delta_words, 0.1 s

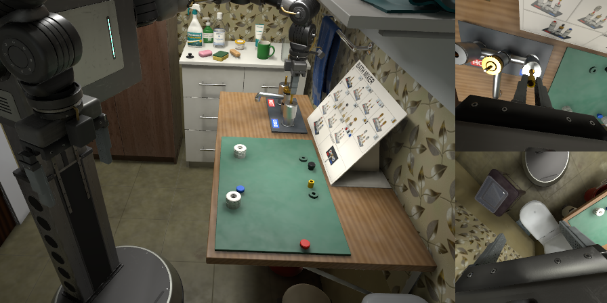R -229 351 416, 0 100 0, 44 0 90, 110. L 265 521 1154, 0 100 0, -1 0 -100, 16. Base. Camera 1561, 2 58 82, 100 -4 0

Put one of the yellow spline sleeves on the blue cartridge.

R right 0 L down 3 tipaway 0 close 7 B500500500
